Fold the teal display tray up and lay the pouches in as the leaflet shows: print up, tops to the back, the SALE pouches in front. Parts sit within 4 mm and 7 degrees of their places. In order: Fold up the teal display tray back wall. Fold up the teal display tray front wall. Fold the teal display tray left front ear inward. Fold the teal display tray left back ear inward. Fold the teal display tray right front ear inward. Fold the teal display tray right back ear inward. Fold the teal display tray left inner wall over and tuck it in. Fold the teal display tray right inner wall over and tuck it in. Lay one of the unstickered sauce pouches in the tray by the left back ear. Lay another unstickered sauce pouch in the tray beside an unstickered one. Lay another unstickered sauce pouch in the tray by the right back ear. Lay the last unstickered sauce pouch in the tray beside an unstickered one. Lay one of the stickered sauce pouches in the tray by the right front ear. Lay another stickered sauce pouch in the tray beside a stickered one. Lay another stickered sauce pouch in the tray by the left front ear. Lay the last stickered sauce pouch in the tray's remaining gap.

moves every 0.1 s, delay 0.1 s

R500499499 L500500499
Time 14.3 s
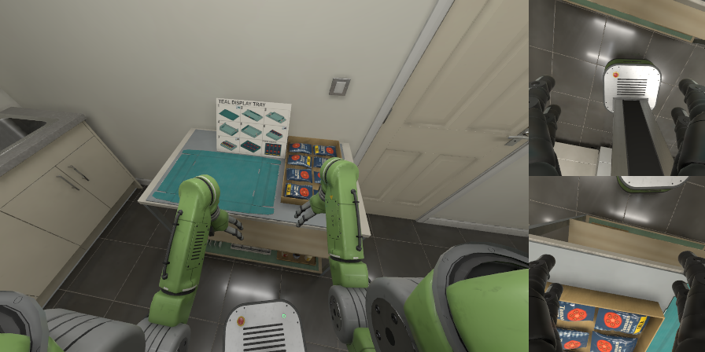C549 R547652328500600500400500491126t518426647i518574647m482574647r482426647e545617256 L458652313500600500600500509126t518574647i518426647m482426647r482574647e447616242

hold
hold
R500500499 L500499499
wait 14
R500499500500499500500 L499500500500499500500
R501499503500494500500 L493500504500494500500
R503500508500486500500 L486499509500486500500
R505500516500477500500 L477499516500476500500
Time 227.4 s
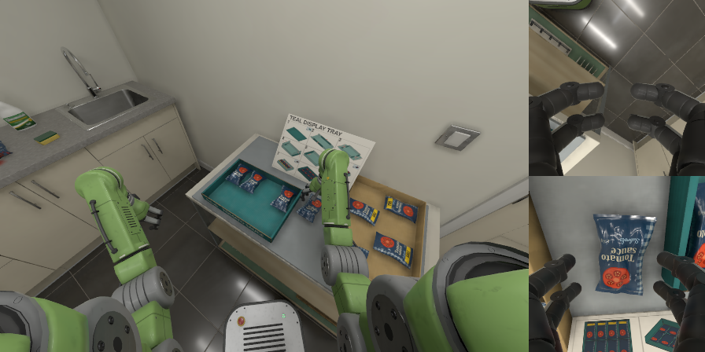C549 R554667355499600500420499560086t519448646i518551647m482551647r482449647e548626281 L390655323500600500400500491024t519520631i518480631m482480631r482519630e430621264

hold
hold
R500504503500503500500t500503500i500499500m500499500r500501500
R501510506500506500500t500508500i500493500m500492500r500507500
R501517507500507499500t500503500i500499500m500498500r500501500
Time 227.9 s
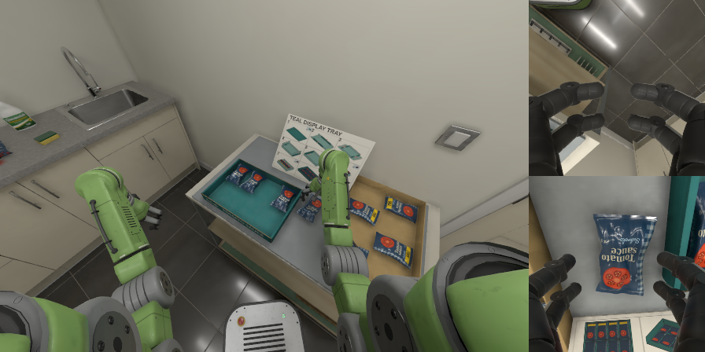C549 R554667355499600500421499561086t519449646i518551647m482551647r482449647e548626281 L390655323500600500400500491024t519520631i518480631m482480631r482519630e430621264

R500522506500506500500t500503500i500496500m500495500r500504500
R500524503t500498500i500501500m500502500r500499500
R501522500t500498500
R501517499
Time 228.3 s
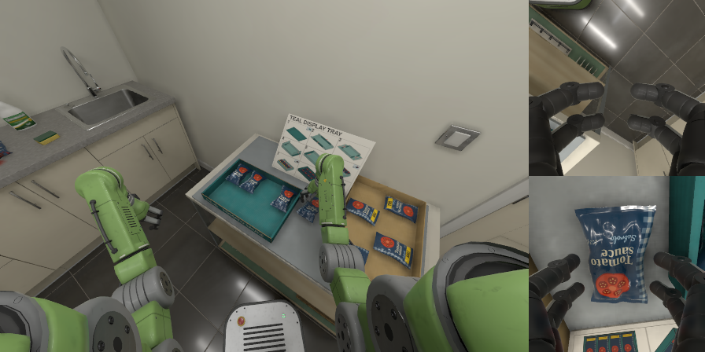C550 R554676358499600499426500567078t519453646i518547647m482546647r482453647e548630283 L390655323500600500400500491024t519520631i518480631m482480631r482519630e430621264

R500511499
R500505499
R500501499
hold
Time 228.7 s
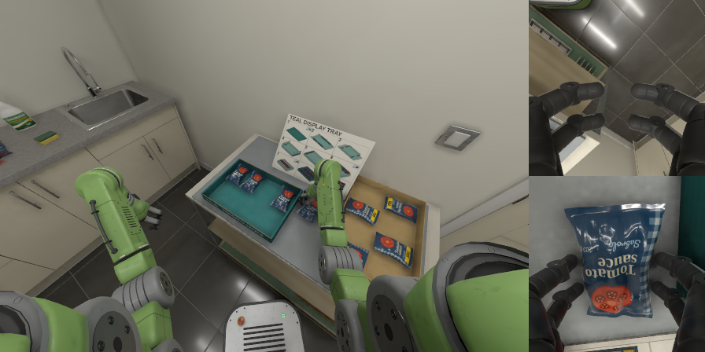C549 R554682358499600500426500567080t519452646i518548647m482548647r482452647e548632282 L390655323500600500400500491024t519520631i518480631m482480631r482519630e430621264

hold
Rt500503500i500498500m500497500r500502500
Rt500509500i500492500m500492500r500508500
Rt500512500i500489500m500488500r500511500
Rt500511500i500489500m500488500r500511500
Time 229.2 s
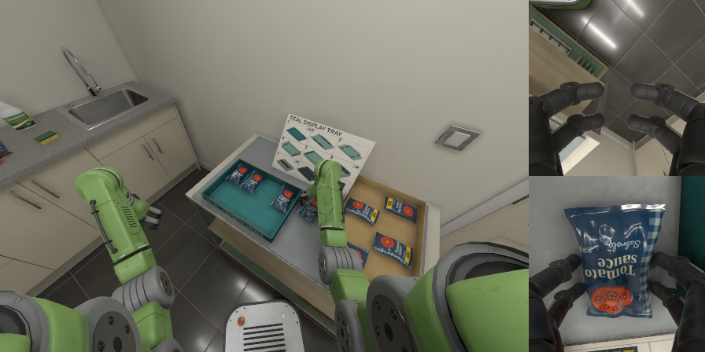C549 R554682358499600500426499567071t519457647i518544647m482544647r482456647e548633282 L390655323500600500400500491024t519520631i518480631m482480631r482519630e430621264

Rt500511500i500488500m500488500r500512500
Rt500511500i500488500m500488500r500512500
Rt500499500i500488500m500488500r500506500
Ri500501499m500501499r500506499
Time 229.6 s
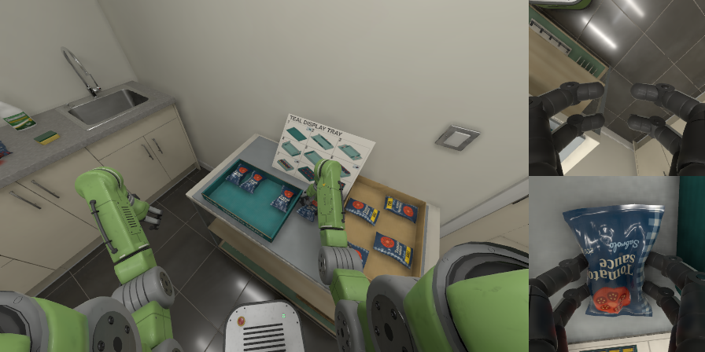C549 R554681358499600500426499567056t519466647i518538647m482537647r482466647e548632282 L390655323500600500400500491024t519520631i518480631m482480631r482519630e430621264

Rr500506499
hold
Rt500501500i500500499m500499500
Rm500500501
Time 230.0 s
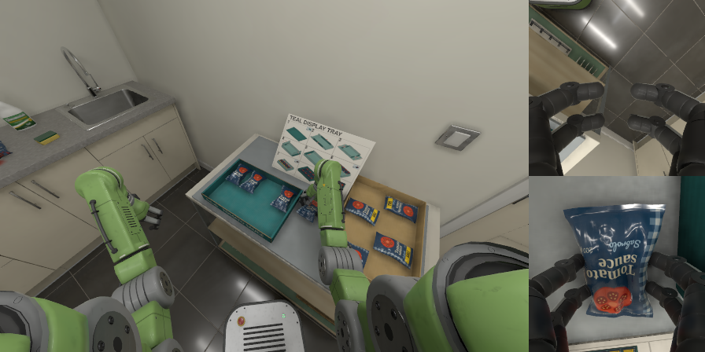C549 R554682358499600500426499567066t519460647i518542647m482541646r482467647e548633282 L390655323500600500400500491024t519520631i518480631m482480631r482519630e430621264

Rt500503500i500496500m500496500
Rt500510499i500486499m500485499r500514497
Rt500516497i500476497m500475496r500523494
Rt500518496i500473495m500473494r500526492
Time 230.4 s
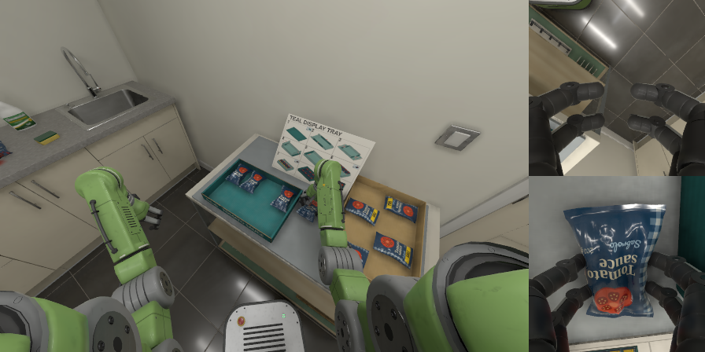C549 R554682358499600500426499567060t518463647i518539646m482539647r482471646e548633282 L390655323500600500400500491024t519520631i518480631m482480631r482519630e430621264

Rt500517496i500474494m500475494r500525492
Rt500516497i500477494m500478495r500522493
Rt500514497i500479494m500480495r500520493
R501497499t500513497i500480495m500481495r500519494
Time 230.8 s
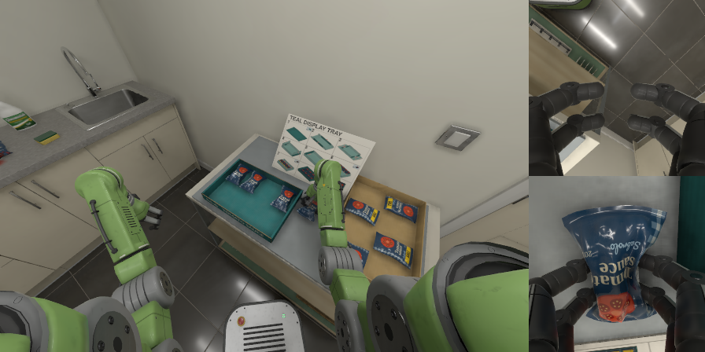C549 R554682358499600500426499567034t518476644i518526645m482524644r482484644e548633282 L390655323500600500400500491024t519520631i518480631m482480631r482519630e430621264

R501492499t500508499i500485497m500486497r500514497
R501482499t500505500i500490499m500491499r500509499
R501472499t500503500i500493499m500494500r500507499
R500466499t500504500i500494499m500495500r500506499
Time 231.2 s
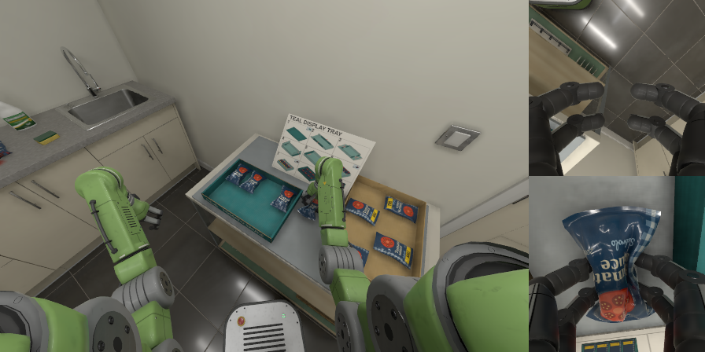C550 R554677358499600500426499567035t518476646i518526647m482524646r482484646e548631282 L390655323500600500400500491024t519520631i518480631m482480631r482519630e430621264

R500465499t500504499i500494498m500495499r500506498
R500471499t500503499i500494498m500495498r500506498
R500480499t500503499i500494499m500495499r500506498e500485504 Le500501501
R501490500i500494499m500496499
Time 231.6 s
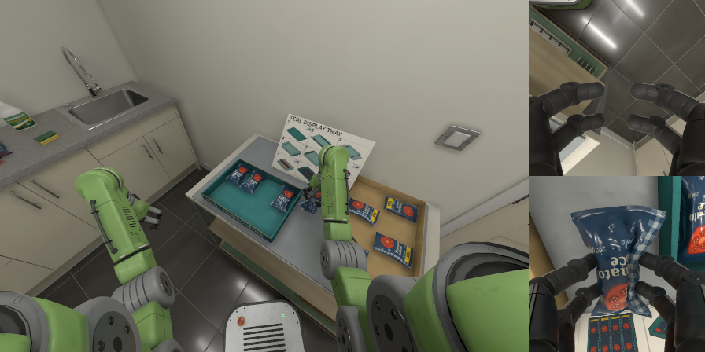C549 R554664358499600501426499567042t518473647i518531647m482528647r482479647e548625284 L390655323500600500400500491024t519520631i518480631m482480631r482519630e430621264

R501496500t500503499r500506498
hold
Ri500493498m500495499
Ri500493499
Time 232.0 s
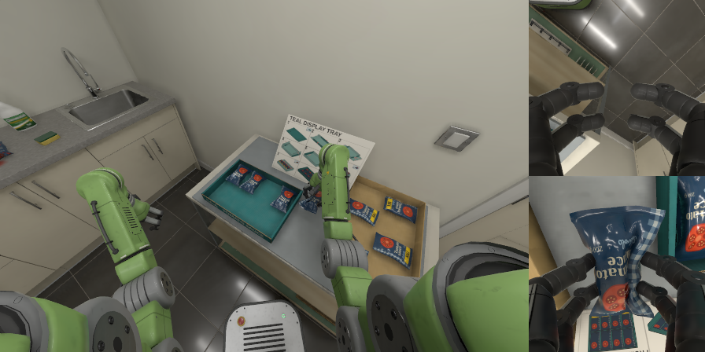C550 R554664358499600500426499567045t518472647i518532648m482530647r482477648e548624284 L390656323500600500400500491024t519520631i518480631m482480631r482519630e430622264

R499499499
R493499502t500505499i500490498m500492499r500510498
R484499506500499500500t500506499i500489498
R472499512500497500500i500488498m500491499
R463499517500497500500i500490498m500492499
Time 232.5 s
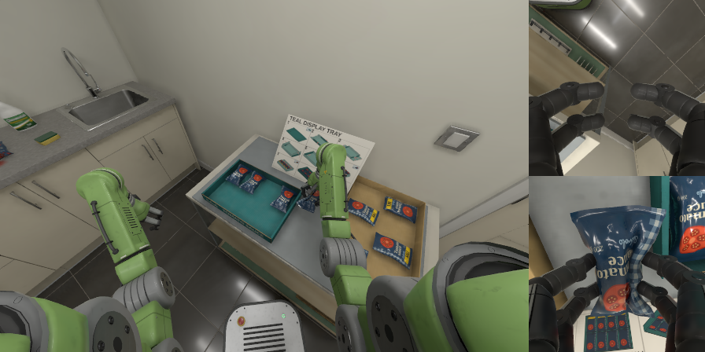C549 R551664359499600500426500567045t518472647i518533648m482530647r482477648e547624286 L390656323500600500400500491024t519520631i518480631m482480631r482519630e430622264

R457499520500497500500t500504499m500494499r500508498
R456499520501496500500i500492498
R456498520501496500500m500495499r500507498
R456498519501496501500i500493499
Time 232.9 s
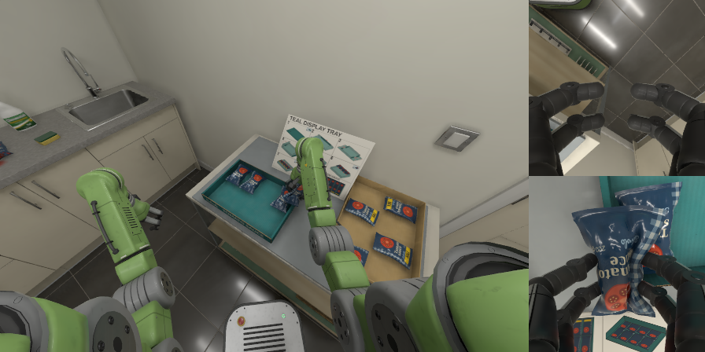C550 R534664367500600499422501563044t518472647i518532648m482530647r482477648e541622294 L390656323500600500400500491024t519520631i518480631m482480631r482519630e430622263

R457499519501496501500t500504499m500495499
R458502519501497501500
R462507517501497501500
R466512515501497501500t500503500
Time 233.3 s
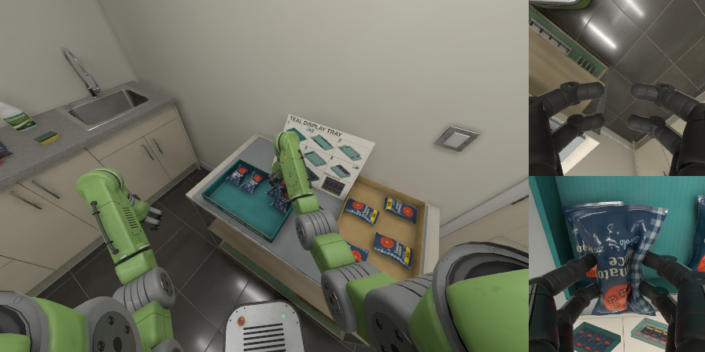C550 R515665376500600499419501559046t518472647i518534648m482531647r482477648e532618303 L390656323500600500400500491024t519520631i518480631m482480631r482519630e430622263

R475511511
R483508507501499501500t500504499
R492504503501499501500
hold
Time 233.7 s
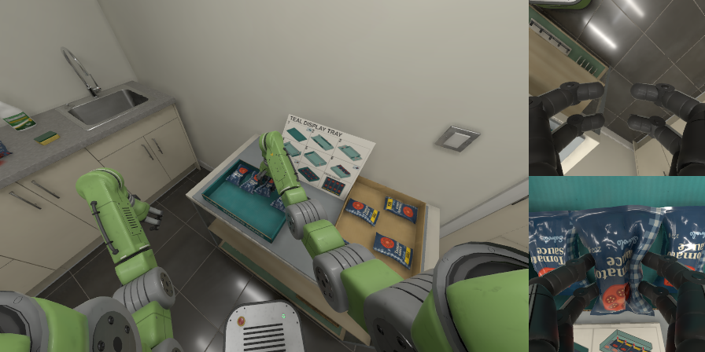C550 R504670382500600499418501557047t518471648i518534648m482532647r482477648e527615308 L390656323500600500400500491024t519520631i518480631m482480631r482519630e431621263

Rr500507498
hold
Rr500508498
Rt500505499i500491498m500492499r500509498
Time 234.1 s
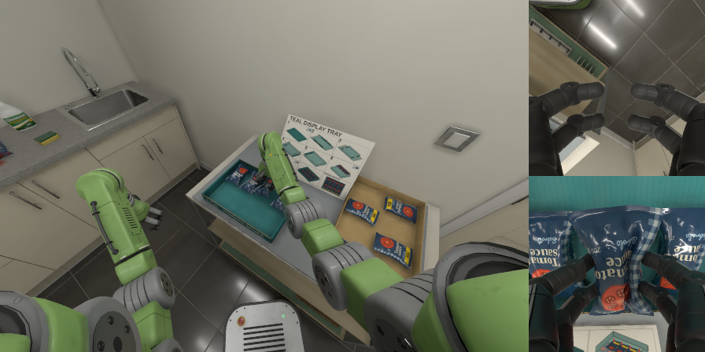C550 R503670382500600500417500556046t518471647i518534648m482532647r482476648e526615309 L390656323500600500400500491024t519520631i518480631m482480631r482519630e430621263

Ri500490498m500491498r500510498
R502498499t500506499
Rt500505499
Rm500493499r500508498
R501499499i500492499
Rt500504499
Rr500507498
Rm500493499
